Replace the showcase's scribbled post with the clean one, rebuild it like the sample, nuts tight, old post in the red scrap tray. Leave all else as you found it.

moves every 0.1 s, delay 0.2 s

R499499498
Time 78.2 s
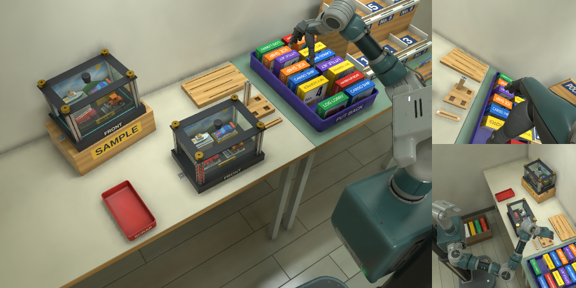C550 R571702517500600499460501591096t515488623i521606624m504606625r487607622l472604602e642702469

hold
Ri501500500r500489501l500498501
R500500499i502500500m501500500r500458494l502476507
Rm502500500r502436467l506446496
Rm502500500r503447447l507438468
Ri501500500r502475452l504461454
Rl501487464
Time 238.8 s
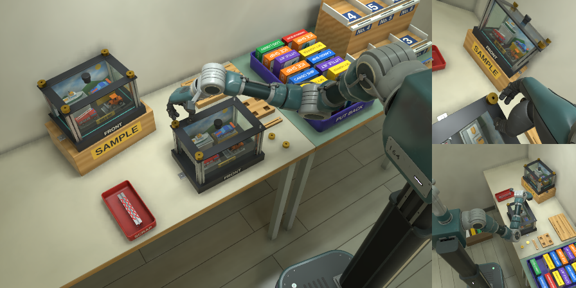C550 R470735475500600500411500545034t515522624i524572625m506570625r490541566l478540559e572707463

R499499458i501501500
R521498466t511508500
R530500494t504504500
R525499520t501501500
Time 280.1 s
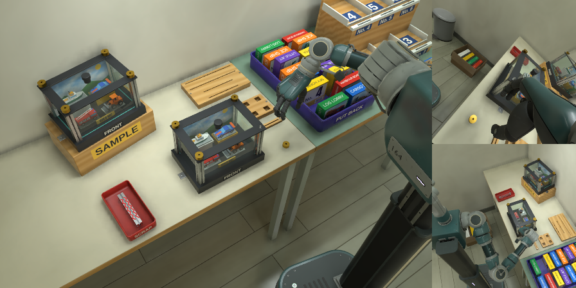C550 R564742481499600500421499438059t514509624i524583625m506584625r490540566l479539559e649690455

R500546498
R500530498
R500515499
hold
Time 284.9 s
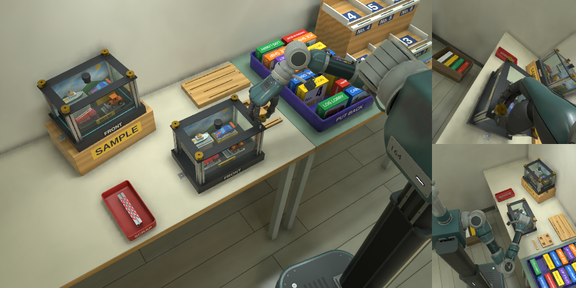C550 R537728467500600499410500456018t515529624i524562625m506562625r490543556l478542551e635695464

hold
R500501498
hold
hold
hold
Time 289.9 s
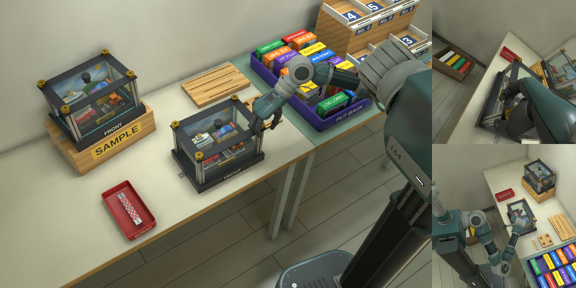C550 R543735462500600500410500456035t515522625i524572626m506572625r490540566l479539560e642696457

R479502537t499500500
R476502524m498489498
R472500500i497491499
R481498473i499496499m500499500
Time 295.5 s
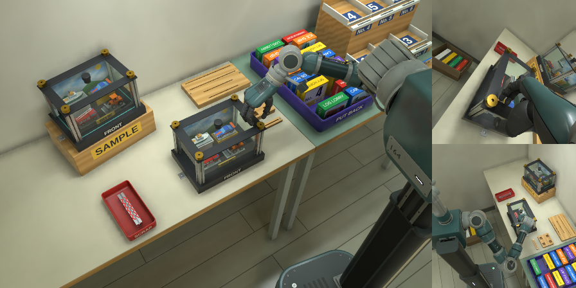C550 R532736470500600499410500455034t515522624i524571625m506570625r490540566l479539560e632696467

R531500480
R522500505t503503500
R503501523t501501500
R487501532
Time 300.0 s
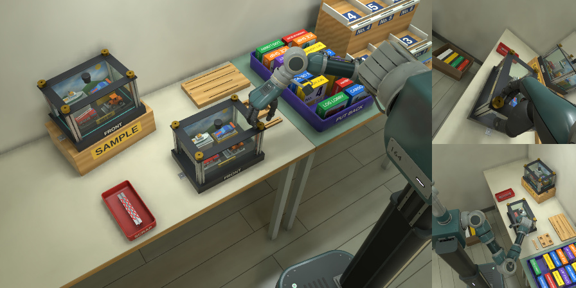C550 R536736474501600500410501456035t515522625i524573625m506572625r490540566l479539560e635691470

R508500472501474501500
R508501481501480500500
R503501493500492500500m500501500
hold
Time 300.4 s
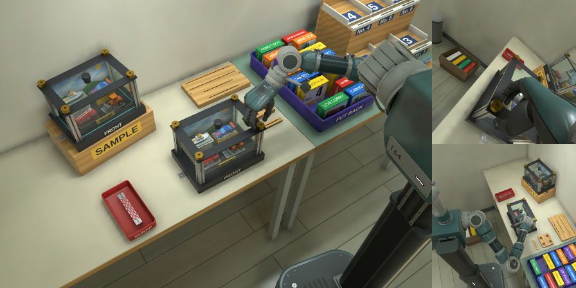C550 R536736467500600500423500436035t515522625i524571625m507571626r490540566l479539560e633688474

hold
Rt500503500i500498500m500496500
R500500498500499500500t500509500i500492500m500490500
Rt500503499i500499500m500498499
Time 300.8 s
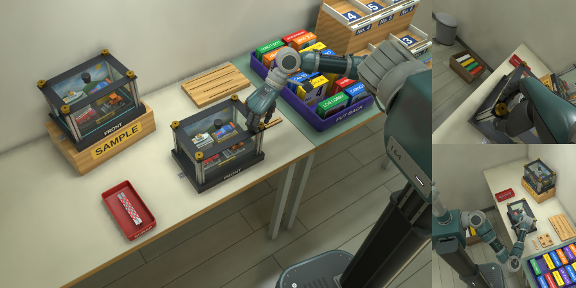C550 R537736467500600500425500434034t515522625i524571625m507571626r490540566l479539560e633688474

R500500499500499499500t501513497i499494499m500494498r500500498l500500498
R500499499500500499500t500503500i500497500m500496500r500501500l500500499
R499499499500504500500t499499500m500496500r500500501l500500501
R499499498500516500500t499499500i500501500m499500500r500500501l500500501e509509485
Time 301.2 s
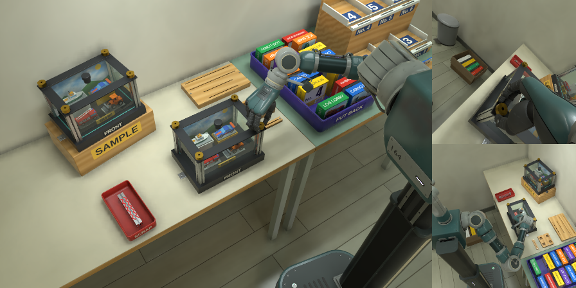C550 R537736467501600500425500433021t516530624i523565625m507565625r490540565l479539559e632688474

R500500499500528500500t501513496i499496498m499496497r500500499l500500499
R500500499500535500500t503525492i499490497m499491496r500500497l501500497
R500500499501535500500t504529489i498487496m500487494
R499499499501529500500i498487496r500500497l501501497
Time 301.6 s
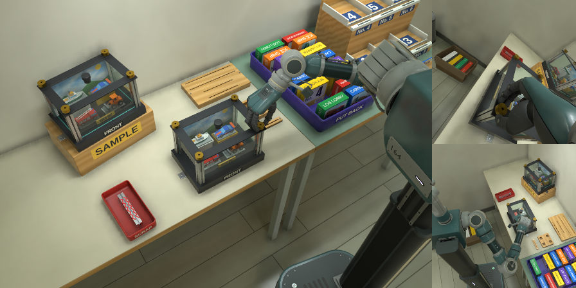C550 R537736467501600499407500462019t513530623i524564625m506564624r490540565l479539558e638693465

R499499498500521500500t507527489i497485495m500486494r500500497
R499499499500511500500t509527490m499485494l500500498
R499499499t511527489r500500497l500500498
Rt512527489l500500498
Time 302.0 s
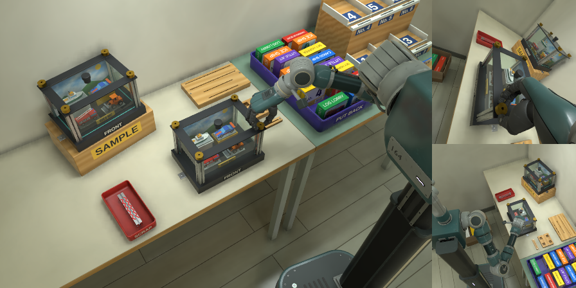C550 R537736466500600499400500493016t509532623i524563625m507563624r490540561l479540555e640698456

hold
Rt510522493i498490497m499490496r500500498l500500499
R499500499500501500500t503508498i499496499m500497499r500501500
R499500499500502500500t499500500i500501500m500501500r500500501l500500501
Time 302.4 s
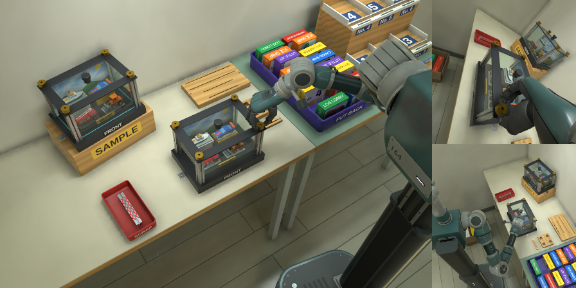C550 R537736467500600500400500492016t510531623i524563625m506562624r490540559l479540553e640698456

Rt499499500m501501500
R500499499t500499500i500502500m500502500
R500497499t501498500i500502500m500502500
R500494499t502494500i500506500m500506500r500500501l500500501
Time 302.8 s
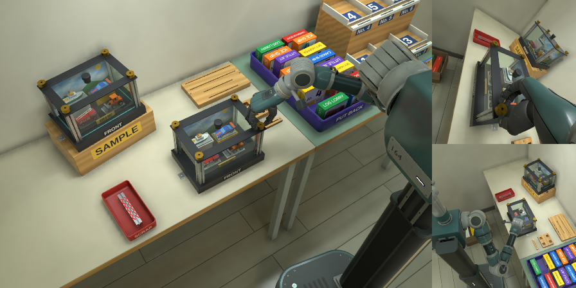C550 R537735467500600500400500494021t509529624i524565625m506565625r490540560l478540554e640698455

R500488498t504488500i500512500m500511500r500500502l501499502e498500504
R501480496500498500500t504484500i500516500m500516500l501499503e498497508
R504470492500491500500t504483500i500518500m500518500r500500502e500489517
R507464488500485500500t502482500i500518500m500519500r500500502l500500502e501481524
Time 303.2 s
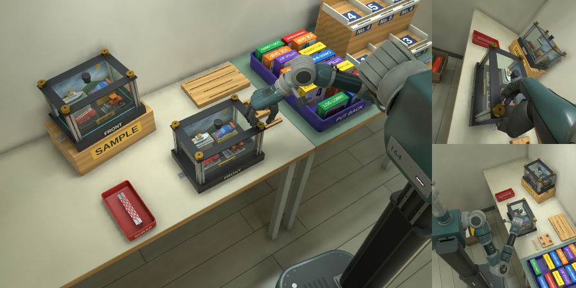C550 R537731466500600500400500493042t512518624i524576625m506575625r490540562l479539556e640698457

R510462484501480500500t502482500i500516500m500518500r500500502l500500502e499482523
R511465482500478500500t501482499i500518499m500518500r500500502e494492514
R509474485500481499500t501486499i500513499m500514500r500500502l500500502e492497510
R505482489500486499500
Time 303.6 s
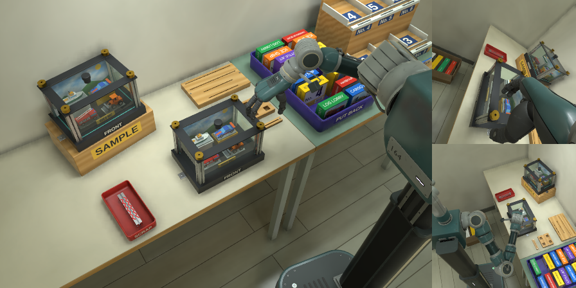C550 R540715461500600500405500468087t515496624i524598625m506598625r491540564l479539558e640692465

R502491494
R500497497500498500500t500499500
hold
hold
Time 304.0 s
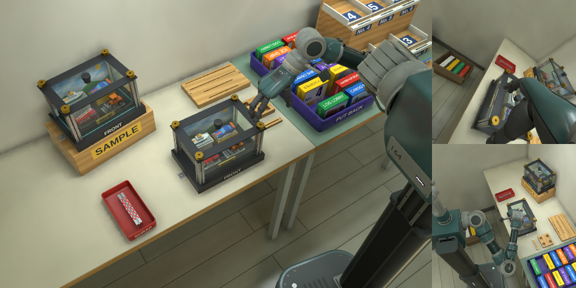C550 R542711458500600500410500456096t515488623i524606624m506606625r491540566l479539560e638691467

R500500499
hold
hold
hold
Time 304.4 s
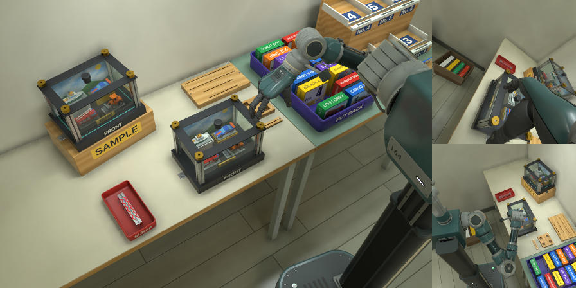C550 R542711458500600500410500456096t515488623i524606624m506606625r491540566l479539560e638691467

hold
hold
hold
hold
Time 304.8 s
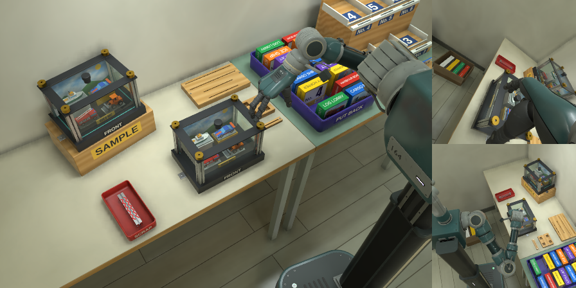C550 R542711458500600500410500456096t515488623i524606624m506606625r491540566l479539560e638691467

done
